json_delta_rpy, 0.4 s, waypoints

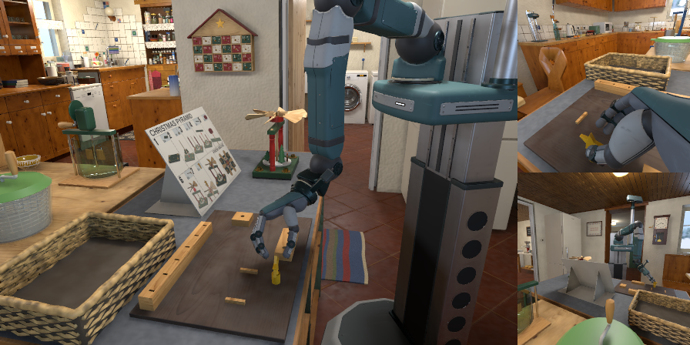R 510 294 75, 16 67 -73, 98 -22 1, 29, tips 15 25 124, 21 69 125, 4 68 125. Base. Camera 630 925 479, -13 -93 -34, -99 15 -3

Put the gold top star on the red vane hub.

{"arm": {"position": {"x": 2.7, "y": 12.8, "z": -14.9}, "rotation": {"roll": 0.6, "pitch": 0.6, "yaw": 0.2}, "grip": 0.25, "thumb": {"thumb_x": 0.5, "thumb_y": 5.2, "thumb_z": -1.1}, "index": {"index_x": 0.0, "index_y": -2.5, "index_z": -0.2}, "middle": {"middle_x": 0.5, "middle_y": -2.1, "middle_z": -0.2}}, "base": {"forward": 0.1, "left": 0.0, "turn_left": 0.0}}
